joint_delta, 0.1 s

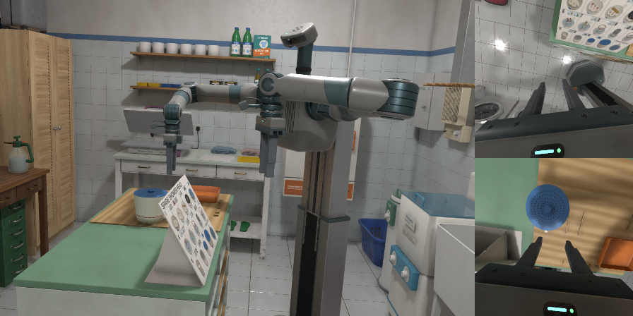R joints 92 57 -106 119 -97 77 92, 514 -307 243, 0 0 -100, -50 -87 0, 60. L joints 107 75 -99 129 -82 92 -136, 439 388 383, 1 0 -100, -18 -98 0, 44. Torso joints 919. Base. Camera 1065 1411 640, -45 -87 -18, -89 45 5

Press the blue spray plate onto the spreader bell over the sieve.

done
